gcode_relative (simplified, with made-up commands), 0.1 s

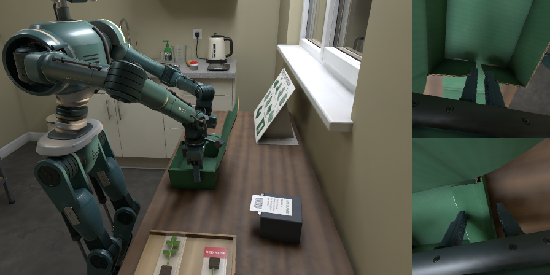R 472 -101 59, 4 7 -100, 0 -100 -7, 52. L 452 121 79, -9 0 -100, -100 1 9, 14. Base. Camera 619 -1022 618, -11 90 -41, 99 12 -2

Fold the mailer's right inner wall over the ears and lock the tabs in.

T1 G91 G1 X-0.5 Y-1.5 Z-7.9 A-0.7 B-2.8 C-0.2 S48.2
T2 G91 G1 X0.0 Y0.0 Z0.0 A0.0 B0.0 C0.0 S14.8
